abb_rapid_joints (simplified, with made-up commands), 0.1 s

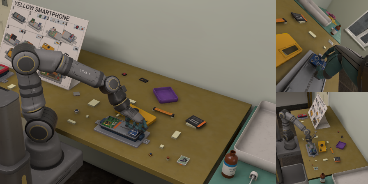R joints 60 -15 16 135 -35 34 74, 278 -276 33, 11 0 -99, -1 -100 0, 17, tips 14 18 91, 14 58 92, 5 38 54. Torso joints 384. Base. Camera -825 -854 991, 75 40 -53, 50 -87 6
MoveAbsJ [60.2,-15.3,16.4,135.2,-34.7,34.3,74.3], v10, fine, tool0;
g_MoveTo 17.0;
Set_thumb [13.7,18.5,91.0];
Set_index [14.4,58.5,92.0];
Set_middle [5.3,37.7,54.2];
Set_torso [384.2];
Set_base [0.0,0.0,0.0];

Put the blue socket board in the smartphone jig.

MoveAbsJ [60.6,-17.2,15.0,138.6,-34.1,28.1,75.3], v150, fine, tool0;
g_MoveTo 1.9;
Set_thumb [13.5,22.1,89.1];
Set_index [15.1,53.2,90.1];
Set_middle [5.4,37.8,54.2];
